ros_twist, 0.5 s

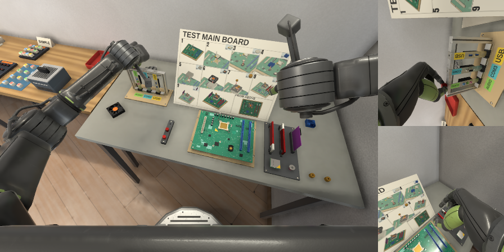R 420 -246 273, 56 9 -82, 24 -97 5, 19, tips 15 23 125, 15 70 125, 6 44 74, -10 40 66, -21 39 60. L 696 229 149, 42 57 -70, -81 59 0, 0, tips 18 -37 123, 16 -58 126, 6 -44 65, -9 -41 58, -21 -41 52. Base. Head 0 56. Camera 94 0 587, 56 0 -83, 0 -100 0

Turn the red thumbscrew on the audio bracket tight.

right_twist: {linear: {x: 0.000, y: 0.000, z: 0.000}, angular: {x: 0.00, y: 0.00, z: 0.00}}
right_gripper: {position: 0.019}
right_thumb: {thumb_x: 0.000, thumb_y: 0.000, thumb_z: 0.000}
right_index: {index_x: 0.000, index_y: 0.000, index_z: 0.000}
right_middle: {middle_x: 0.000, middle_y: 0.000, middle_z: 0.000}
right_ring: {ring_x: 0.000, ring_y: 0.000, ring_z: 0.000}
right_little: {little_x: 0.000, little_y: 0.000, little_z: 0.000}
left_twist: {linear: {x: -0.001, y: 0.003, z: -0.001}, angular: {x: 0.00, y: 0.00, z: -0.71}}
left_gripper: {position: 0.000}
left_thumb: {thumb_x: -0.002, thumb_y: 0.001, thumb_z: 0.002}
left_index: {index_x: 0.000, index_y: 0.000, index_z: 0.000}
left_middle: {middle_x: 0.000, middle_y: -0.002, middle_z: -0.001}
left_ring: {ring_x: -0.002, ring_y: -0.001, ring_z: -0.003}
left_little: {little_x: -0.001, little_y: -0.002, little_z: -0.001}
cmd_vel: {linear: {x: 0.000, y: 0.000}, angular: {z: 0.000}}
head: {pan: 0.00, tilt: 0.00}
